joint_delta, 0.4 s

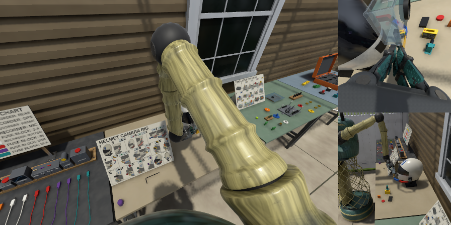R joints 118 -10 -3 116 61 47 -140, 703 -338 974, 46 -67 -58, -86 -17 -49, 5. Torso joints 826. Base. Head -15 40. Camera 133 -22 1684, 74 -20 -64, -25 -97 0

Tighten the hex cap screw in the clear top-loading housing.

R421542519523315816900495 T499 B500500501
